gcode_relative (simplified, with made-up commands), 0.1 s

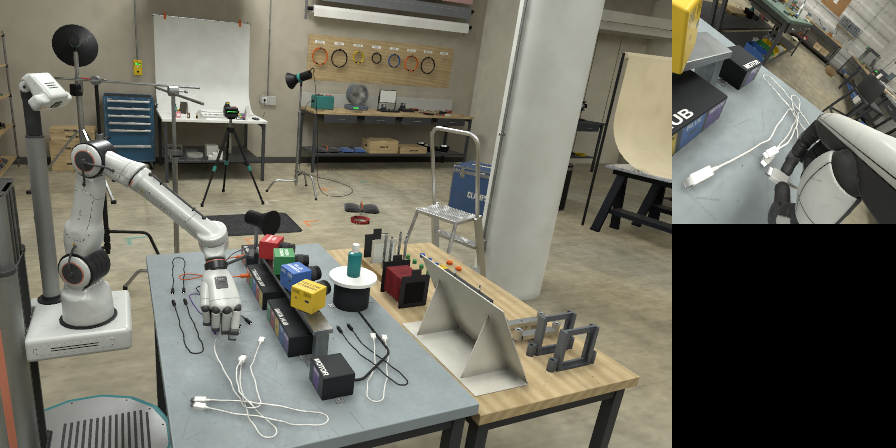R 443 -357 54, 0 -2 -100, 0 -100 2, 3, tips 24 49 154, 26 82 157, 9 64 89, -15 61 80, -31 59 72. Base. Camera 191 -1634 836, 38 87 -31, 92 -38 8

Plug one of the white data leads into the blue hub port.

G91 G1 X10.0 Y-0.3 Z-3.3 A0.0 B0.0 C0.0 S0.3
M100 (thumb) 0.3 2.3 -1.1
M100 (index) 0.8 -2.1 -1.1
